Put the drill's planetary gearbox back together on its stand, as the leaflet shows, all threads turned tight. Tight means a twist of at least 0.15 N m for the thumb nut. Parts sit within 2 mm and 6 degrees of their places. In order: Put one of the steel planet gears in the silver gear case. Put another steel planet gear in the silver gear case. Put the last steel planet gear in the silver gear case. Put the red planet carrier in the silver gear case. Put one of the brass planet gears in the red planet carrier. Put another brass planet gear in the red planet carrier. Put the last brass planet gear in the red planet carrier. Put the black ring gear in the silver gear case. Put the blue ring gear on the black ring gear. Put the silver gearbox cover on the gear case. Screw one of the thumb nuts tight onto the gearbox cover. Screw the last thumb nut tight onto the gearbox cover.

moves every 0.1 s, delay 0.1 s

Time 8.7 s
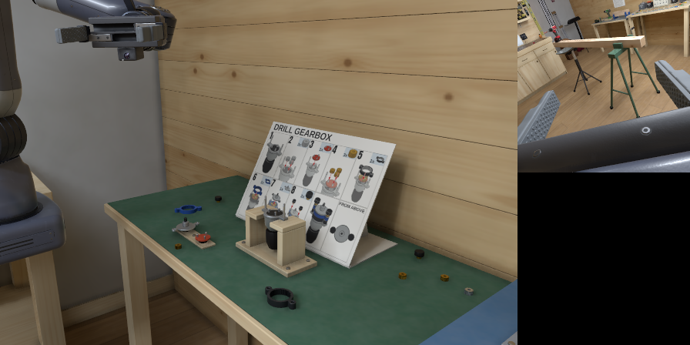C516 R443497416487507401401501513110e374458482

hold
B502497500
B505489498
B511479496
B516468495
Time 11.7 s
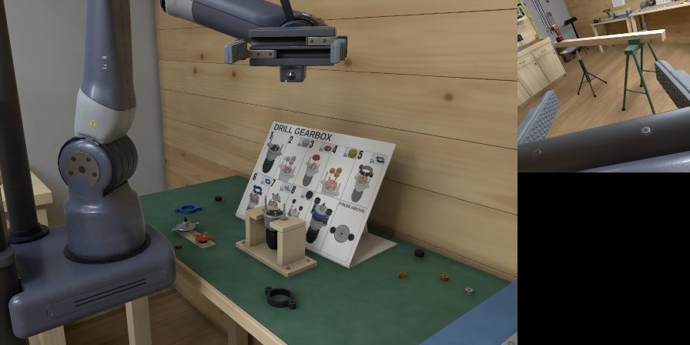C516 R506506380480507402402501520110e443466450

R500524500e502521500
R500521500e500521500
R500519500e499521500
R500520500e499521500
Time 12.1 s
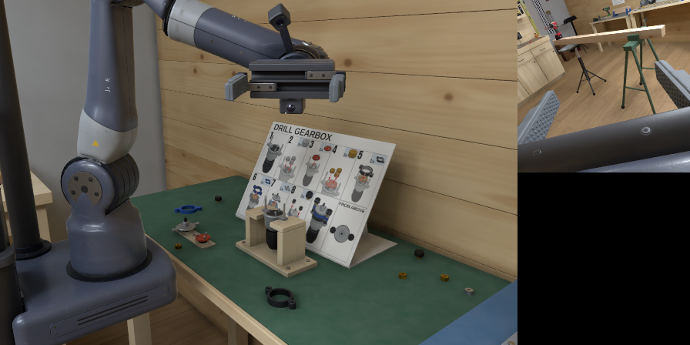C516 R506516380480507402402501520110e443475450

R499520500e500520500
R499520500e500520500
R500520500e500520500
R500520500e500520500
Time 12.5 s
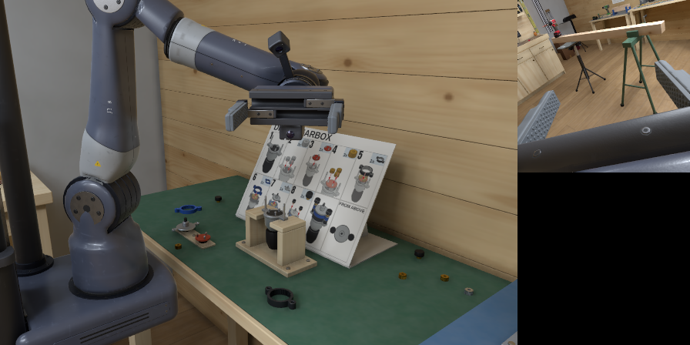C516 R506525380480507402402501520110e443484450

R500519500e500520500
R500518500e499520500
R500519500e499520500
R500520500e500520500
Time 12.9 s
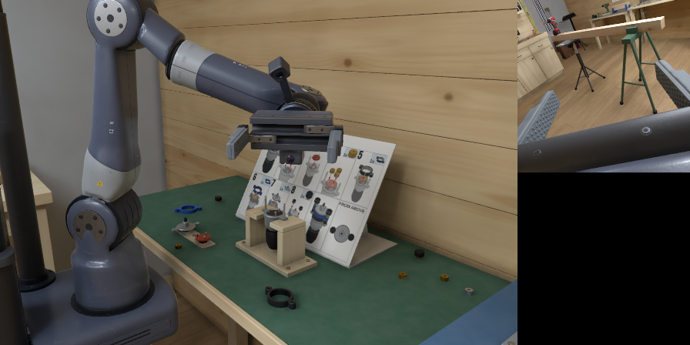C516 R506534380480507402402501520110e443493450

R500518500e499520500
R499513500e497520501
R499507500e497512501
hold
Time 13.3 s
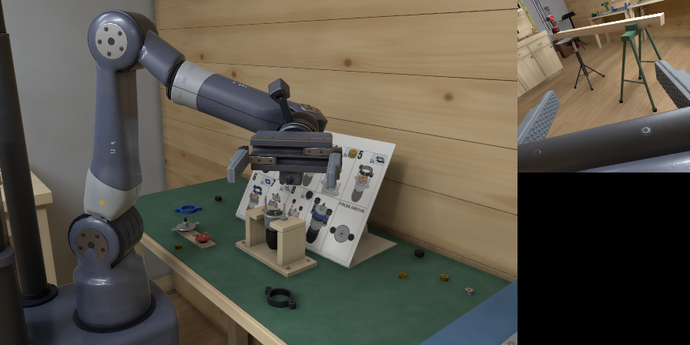C516 R506540380480507402402501520110e442501450

hold
R503502503502498500460
R508505506504496500460
R513508511506492499460
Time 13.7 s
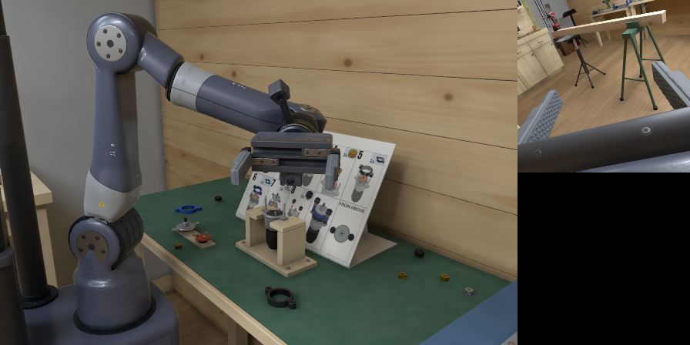C516 R507540381482509402402501518099e442500450

R519512514509489499460
R521513516511487499460
R523514518512486500460
R523514519513486500461
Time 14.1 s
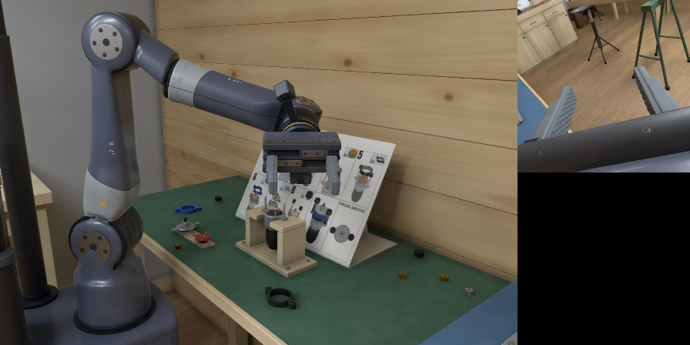C516 R516546388501524403400500499059e438500452

R523514519513486501500
R523514519512486502500
R523514520512486502500
R523514520512486502500
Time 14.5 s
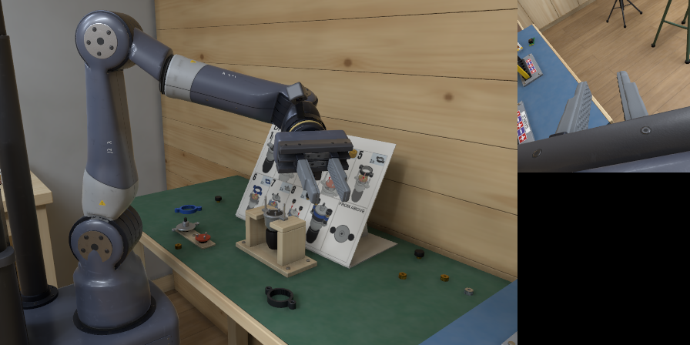C516 R527552396520542411402500478029e436499453

R523513520512487503500
R523514521512487504500
R523515521512486505500
R522514521511486505500
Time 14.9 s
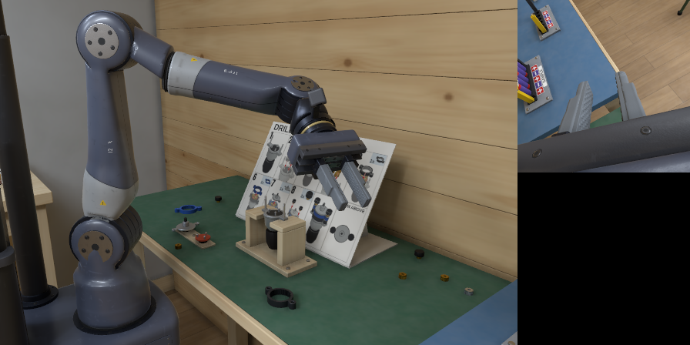C516 R537558405533559426409500459029e437500453

R521513521511487505500
R521513521511487506500
R522514522511486507500
R522514522510486508500
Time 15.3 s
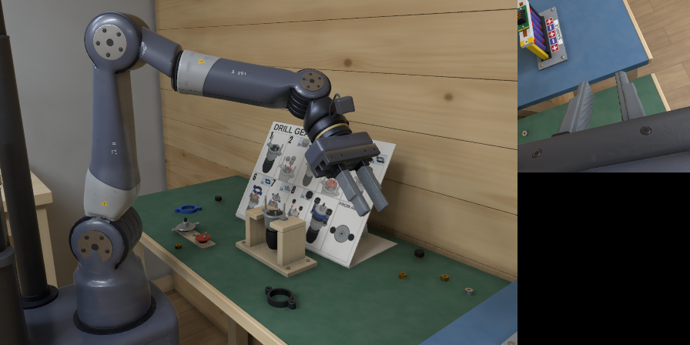C516 R545564414540571442417500444029e440500452

R521514522510487508500
R520513521509488508500
R517512519508489508500
R513509515506491506500
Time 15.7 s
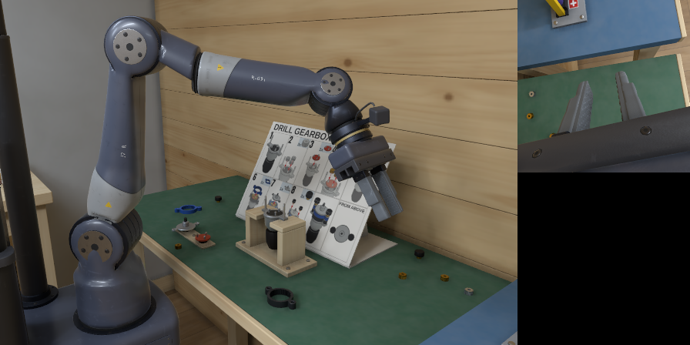C516 R554570423539583460429499429029e448502452

R508506509504494504500
R503502504
R501500501501499500500
hold
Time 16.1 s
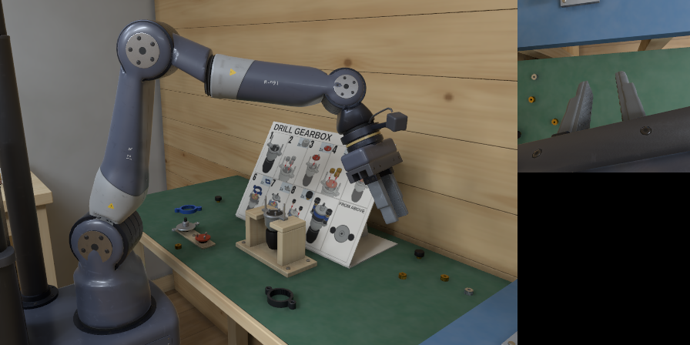C516 R558572427538587467435500424029e453503451

hold
R499500500
hold
hold
R499500500
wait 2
R505504503
R513509507500499501500
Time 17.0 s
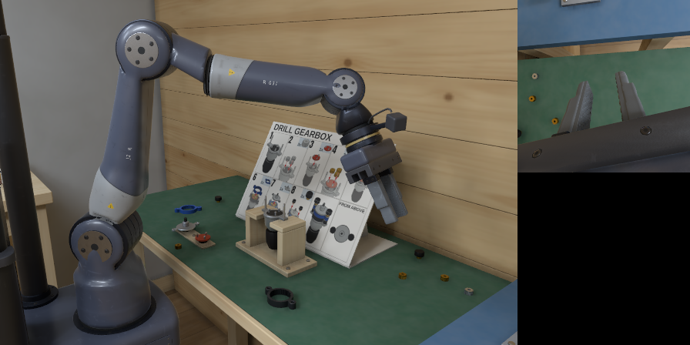C516 R557572427538587468435500424029e453503451

R524517512501498501500
R533524517501497501500
R538529520501496501500
R540530521501496501500
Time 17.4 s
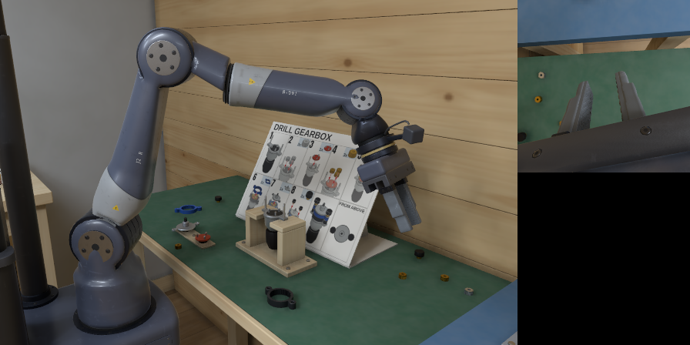C516 R569581433538588470438500422029e468510453

R540530520502497501500
R540531521502497501500
R539531520501497501500
R539531521501498501500
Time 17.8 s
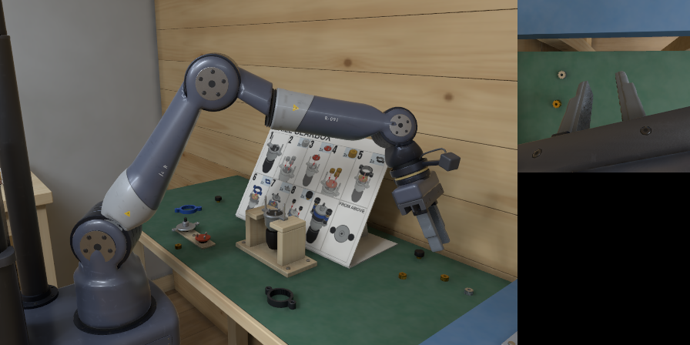C516 R587594442537589474442500419029e486523455

R537532520501498501500
R535533518501498501500
R529531515
R520527510501499500500
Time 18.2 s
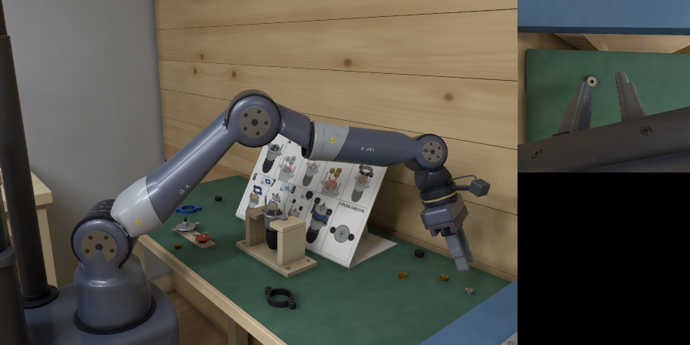C516 R603609450535590476444500417029e501541459

R510520505
R504512502
R500504501500500500500
R499501500
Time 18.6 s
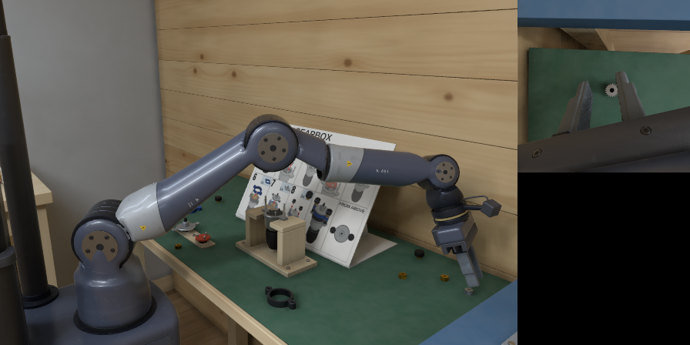C516 R608617452535591477444500417029e505547460

hold
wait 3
R499498500
R499497499
hold
